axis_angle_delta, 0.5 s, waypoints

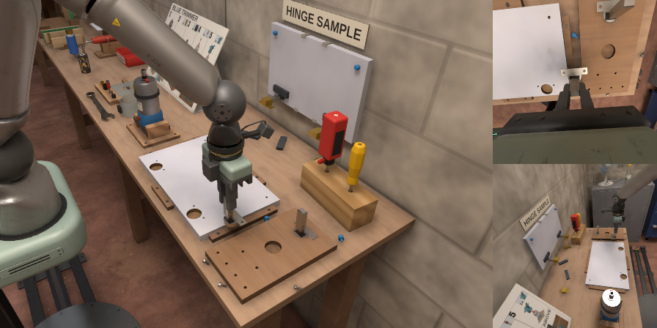R 395 -272 106, 1 0 -100, 0 -100 0, 17. Camera 90 -778 624, 46 67 -58, 83 -56 1

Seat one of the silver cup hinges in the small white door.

position: -4.6 8.7 -0.7; rotation: 0.78 0.63 -0.04 0.4; gripper: 0.0
